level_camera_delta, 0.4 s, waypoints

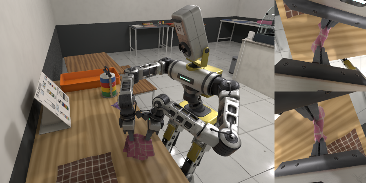R -30 604 644, 10 99 0, -1 0 -100, 3. L 49 601 642, -26 97 0, 2 0 100, 3. Base. Camera 760, 0 48 88, 100 0 0

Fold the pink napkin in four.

R499496499500503500502 L498496497500502500503 B500500500
